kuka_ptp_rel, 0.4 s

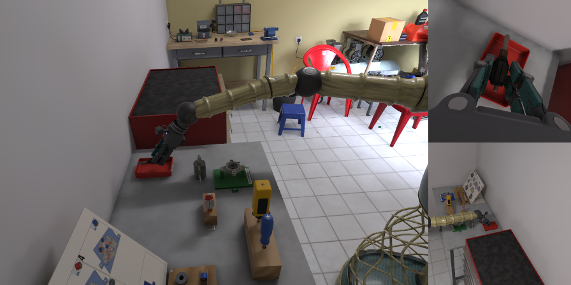R joints 94 11 70 41 -74 -43 3, 1149 -29 67, 55 27 -79, 44 -90 0, 31. Torso joints 574. Camera 729 699 695, 20 -79 -57, -98 -22 -4

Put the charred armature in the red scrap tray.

PTP_REL {A1 -1.60, A2 -0.38, A3 -1.12, A4 -0.47, A5 0.32, A6 1.98, A7 -0.16}
GRIP(0.0)
